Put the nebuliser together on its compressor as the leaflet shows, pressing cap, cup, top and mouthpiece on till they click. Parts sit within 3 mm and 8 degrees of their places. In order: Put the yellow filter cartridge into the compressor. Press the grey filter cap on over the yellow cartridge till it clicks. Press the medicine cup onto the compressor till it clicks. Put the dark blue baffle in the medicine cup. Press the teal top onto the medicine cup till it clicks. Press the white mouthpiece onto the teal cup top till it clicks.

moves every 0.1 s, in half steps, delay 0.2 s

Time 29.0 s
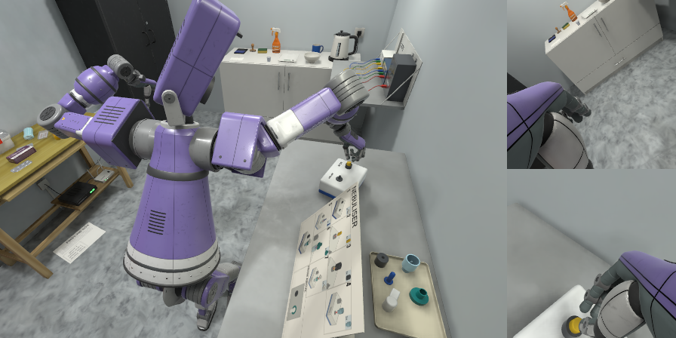C542 R597671457500600500595500468008t515535624i524558625m506559625r490540565e558575408 L382628513500600500472500404096t515512623i521394624m504394625r487393622e326607439

R500496467500518500500t500487500i500513500m500513500
R500500447500528500500t500483500i500517500m500516500
R502506431500536500500t500486500i500513500m500513500
R501512425500540502500
R501514425500540502500
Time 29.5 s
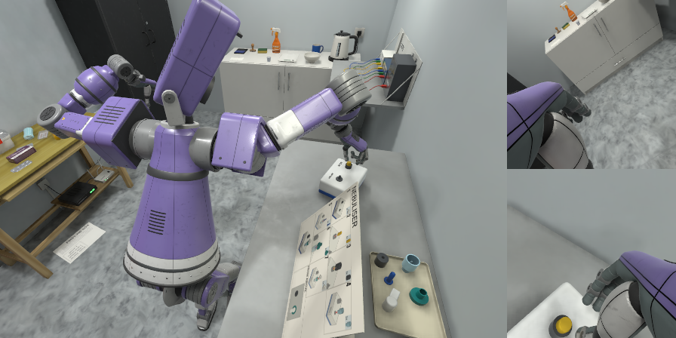C542 R597670449500600500589500454038t515521624i524574625m506574625r490540566e559574403 L382628513500600500472500404096t515512623i521394624m504394625r487393622e326607439

R501514425500540500500
R503514423498542500500
R503512423498540500500
R501512423500540500500
R501514425500540500500
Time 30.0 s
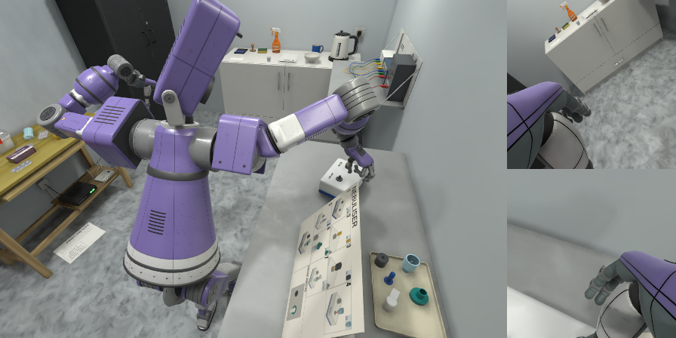C542 R597674429500600500566500425049t515515624i524578625m506579625r490540566e562576394 L382628513500600500472500404096t515512623i521394624m504394625r487393622e326607439

R501514425498542500500
R503512425498540500500
R503512425500540500500
R501514425500540500500
R501514423500540500500
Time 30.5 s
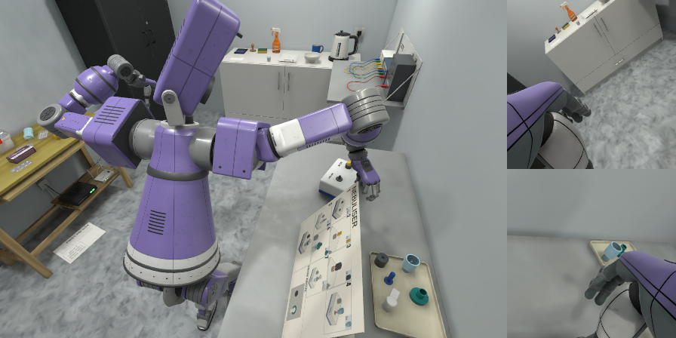C542 R598677410500600500536500407049t515515624i524578625m506579625r490540566e564579383 L382628513500600500472500404096t515512623i521394624m504394625r487393622e326607440

R501512425498540502500
R501512423498542502500
R501512423498540500500
R503512425500540500500
R503514425500540500500
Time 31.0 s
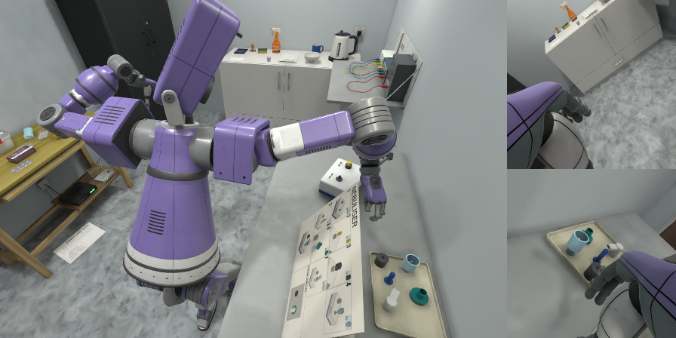C542 R598681388500600500496500400049t515515624i524578625m506579625r490540566e564579375 L382628513500600500472500404096t515512623i521394624m504394625r487393622e326607440

R501514425500540500500
R501514423498540500500
R501512425498540500500
R501514425500540500500
R502516429500538500500
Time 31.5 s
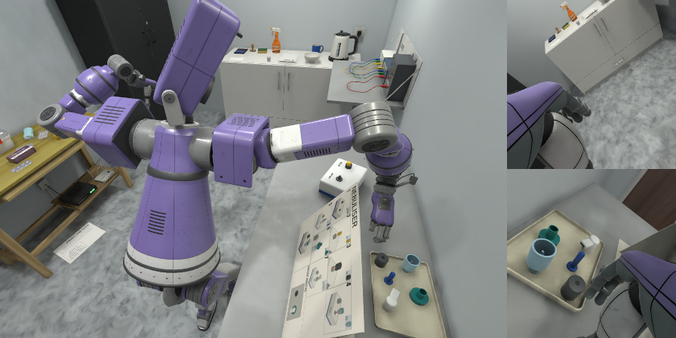C542 R598684370500600500464500407049t515515624i524578625m506579625r490540566e564581370 L382628513500600500472500404096t515512623i521394624m504394625r487393622e326607440

R501516445500528500500
R502516462500520500500
R500510482
R499504494
R500500500498500500500
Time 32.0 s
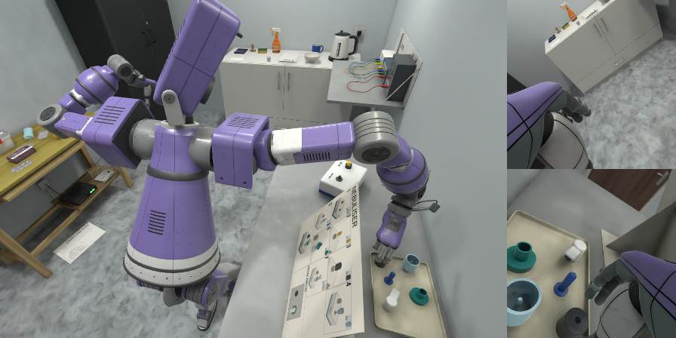C542 R599688356500600501441501420049t515515624i524578625m506579625r490540566e565585367 L382628513500600500472500404096t515512623i521394624m504394625r487393622e326607440

hold
hold
R500516500
R500532500t500503500i500498500m500498500
R500538500t500505500
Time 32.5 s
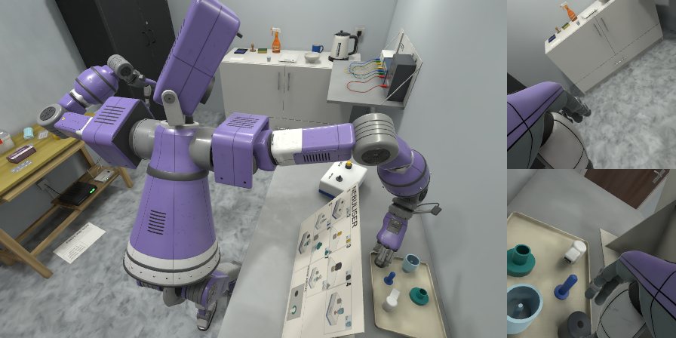C542 R599688355500600500440500420049t515515624i524578625m506579625r490540566e565586367 L382628513500600500472500404096t515512623i521394624m504394625r487393622e326607439

R502532502t501512499i500495500m500495499r500501498
R500520500t500502500i500499500m500499500r500501500
R500508500500500500500t500498500r500500501
Rm500501501
Rt500501500i500497500m500498500
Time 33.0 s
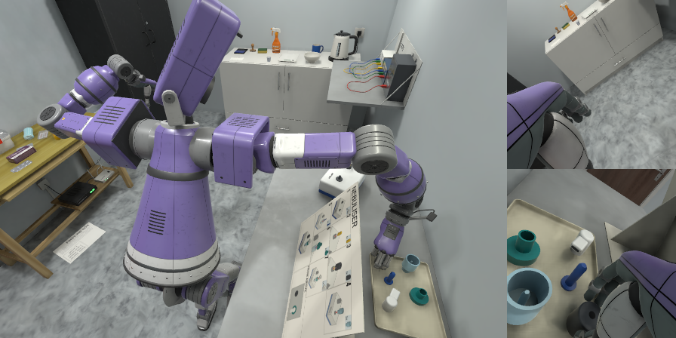C542 R599696355500600500440500420038t515522624i524575625m506576625r490541565e566592366 L382628513500600500472500404096t515512623i521394624m504394625r487393622e326607439

Rt500504500i500495500m500495500
Rm500495500
Rt500504500i500495500m500495500
Rt500503500i500495500m500495500
Rt500503500i500495500m500495500
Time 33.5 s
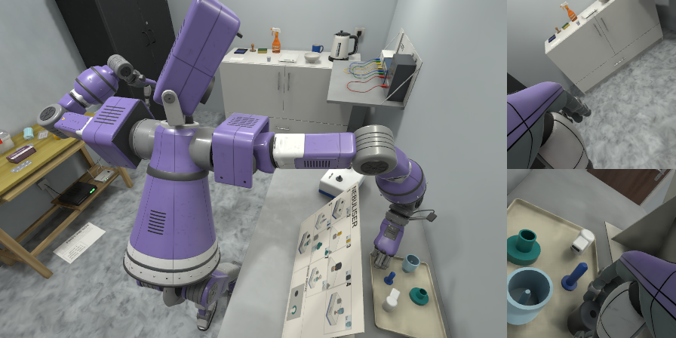C542 R599696356500600500440500420033t515523624i524571625m506571625r490540566e566592366 L382628513500600500472500404096t515512623i521394624m504394625r487393622e326607439

Rt500499500i500499500m500499500
Rt500509498i499497499m500497498r500500498
Rt501518496i499494498m500494497r500500497
Rt502523493i499490497m500491496
R500496500t502521494m500490497r500500497
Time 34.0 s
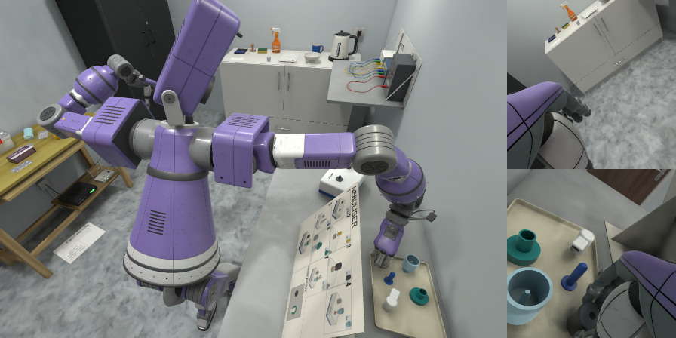C542 R599696356500600500440500420030t515524624i523568625m506569625r490540565e566592366 L382628513500600500472500404096t515512623i521394624m504394625r487393622e326607439

R500478502t502521494i499489497m499489497r500500497
R500460510500496500500
R501452537500484500500r500500497
R499456565500472500500i498489497
R498464581500464500500r500501497
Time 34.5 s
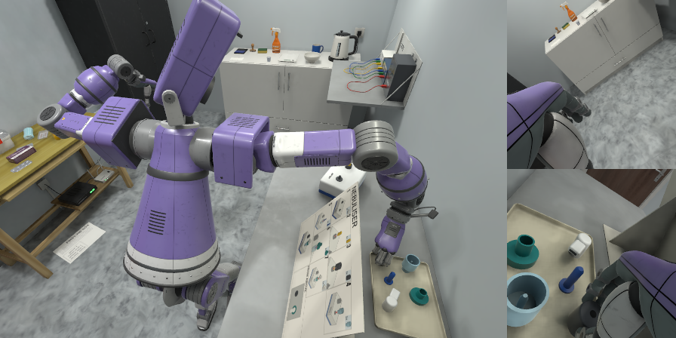C542 R599690357500600500442500418027t515526624i524568625m506569625r490540561e565586367 L382628513500600500472500404096t515512623i521394624m504394625r487393622e326607439

R497468587500462502500
R499474587500460502500
R499478587500462500500r500501498
R499480587502462500500
R499480587502462500500
